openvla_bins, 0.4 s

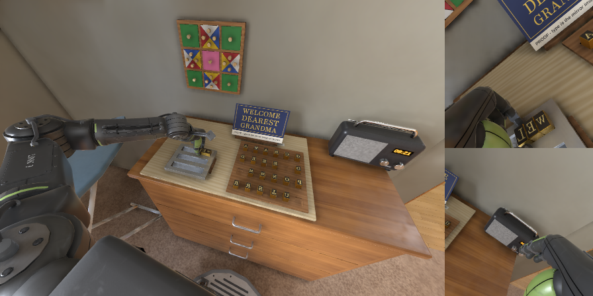R 446 4 253, 0 71 71, 40 -65 65, 96, tips 15 -12 123, 21 106 124, 4 106 125, -13 107 122, -28 104 102. L -94 7 686, 0 71 70, -28 67 -68, 15, tips 15 -25 124, 15 -66 126, 7 -45 63, -10 -42 56, -22 -41 51. Base. Head 24 45. Camera 534, 0 -71 -71

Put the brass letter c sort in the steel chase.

128 128 128 128 128 128 255 128 128 128 128 128 128 128 128 128 128 128 128 128 128 128 130 119 119 128 128 128 45 128 128 128 128 128 128 128 130 134 128 130 132 129 130 131 128 128 128 128 128
